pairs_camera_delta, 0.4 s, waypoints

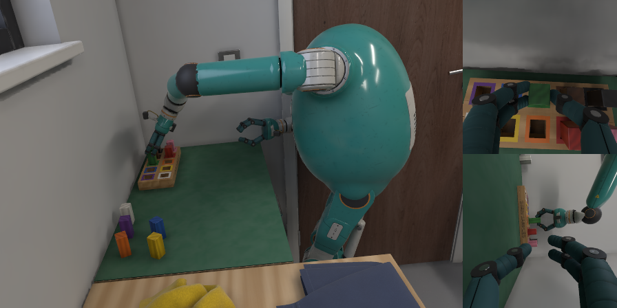R 41 -78 1451, -95 19 -25, -8 -91 -41, 23, tips 0 -20 146, 12 19 147, -12 20 147. L -297 -16 1387, -47 81 34, -4 -41 91, 23, tips 0 20 145, 12 -20 146, -12 -20 146. Base. Camera 1415, -10 -91 -41

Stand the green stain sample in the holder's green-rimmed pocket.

R: position x=+0 y=+0 z=+0 grip=+1 thumb thumb_x=+0 thumb_y=-1 thumb_z=+1 index index_x=+0 index_y=+0 index_z=+0 middle middle_x=+0 middle_y=+0 middle_z=+0 | L: position x=+1 y=+8 z=+4 grip=-15 thumb thumb_x=+0 thumb_y=-12 thumb_z=-5 index index_x=+0 index_y=+9 index_z=-3 middle middle_x=+0 middle_y=+10 middle_z=-3 | base forward=+0 left=+0 turn_left=+0.0
